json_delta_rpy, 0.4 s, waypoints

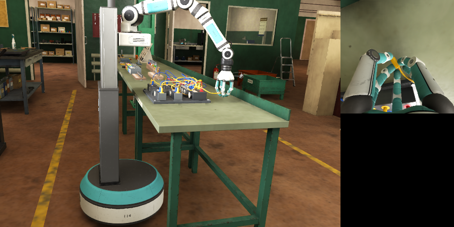R 607 -295 907, 0 0 -100, -94 -33 0, 34, tips 0 -31 148, 13 -3 147, 13 18 147, -13 18 148, -12 -3 147. Base. Camera -199 -1938 1259, 26 93 -26, 97 -26 4

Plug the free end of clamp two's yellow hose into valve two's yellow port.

{"arm": {"position": {"x": -0.2, "y": 0.1, "z": 0.0}, "grip": 0.04, "thumb": {"thumb_x": 0.0, "thumb_y": 16.1, "thumb_z": 2.6}, "index": {"index_x": -6.2, "index_y": 1.1, "index_z": -2.7}, "middle": {"middle_x": -8.0, "middle_y": -10.7, "middle_z": -1.1}, "ring": {"ring_x": 8.0, "ring_y": -10.6, "ring_z": -1.0}, "little": {"little_x": 5.4, "little_y": 0.4, "little_z": -2.8}}, "base": {"forward": 0.1, "left": 0.0, "turn_left": 0.0}}
